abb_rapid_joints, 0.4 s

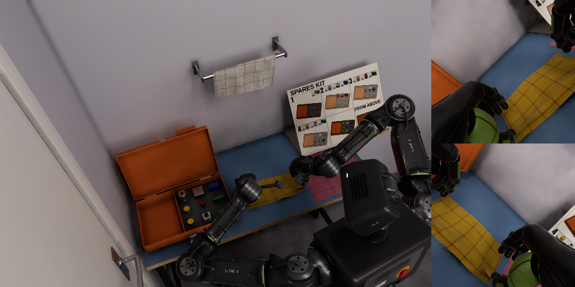R joints 122 25 -104 130 68 -80 106, 400 -27 79, 12 2 -99, 99 6 12, 34, tips 15 22 124, 21 71 126, 4 71 125, -13 72 121, -28 73 109. L joints 78 57 -59 131 65 -83 51, 432 159 78, 9 -5 -99, -94 33 -10, 34, tips 15 -22 124, 21 -71 125, 4 -71 126, -13 -72 122, -27 -74 110. Torso joints 230. Base. Camera -305 486 1152, 69 -21 -69, -42 -89 -15
T_ROB_R: MoveAbsJ [122.4,24.7,-104.4,130.0,68.2,-79.6,106.5], vmax, fine, tool0;
T_ROB_R: g_MoveTo 33.5;
T_ROB_R: Set_thumb [15.2,22.5,124.2];
T_ROB_R: Set_index [20.7,70.8,125.6];
T_ROB_R: Set_middle [4.0,71.2,125.1];
T_ROB_R: Set_ring [-12.5,71.7,121.3];
T_ROB_R: Set_little [-28.0,73.2,109.3];
T_ROB_L: MoveAbsJ [78.1,56.7,-59.3,131.2,65.2,-82.6,51.2], vmax, fine, tool0;
T_ROB_L: g_MoveTo 33.7;
T_ROB_L: Set_thumb [15.3,-22.3,124.2];
T_ROB_L: Set_index [21.4,-71.4,125.1];
T_ROB_L: Set_middle [3.6,-70.7,125.8];
T_ROB_L: Set_ring [-12.6,-71.8,121.8];
T_ROB_L: Set_little [-27.3,-74.2,109.6];
Set_torso [230.1];
Set_base [0.0,0.0,0.0];

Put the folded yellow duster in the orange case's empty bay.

T_ROB_R: MoveAbsJ [123.2,32.0,-104.4,132.8,69.8,-78.6,101.6], vmax, fine, tool0;
T_ROB_R: g_MoveTo 45.3;
T_ROB_R: Set_thumb [15.2,16.5,124.2];
T_ROB_R: Set_index [20.7,76.8,125.6];
T_ROB_R: Set_middle [4.0,77.2,125.1];
T_ROB_R: Set_ring [-12.5,77.7,121.3];
T_ROB_R: Set_little [-28.0,80.2,109.3];
T_ROB_L: MoveAbsJ [77.7,56.2,-58.5,127.5,70.9,-78.1,39.5], vmax, fine, tool0;
T_ROB_L: g_MoveTo 51.9;
T_ROB_L: Set_thumb [15.3,-13.3,124.2];
T_ROB_L: Set_index [21.4,-80.4,125.1];
T_ROB_L: Set_middle [3.6,-80.7,124.8];
T_ROB_L: Set_ring [-12.6,-80.8,121.8];
T_ROB_L: Set_little [-27.3,-83.2,109.6];
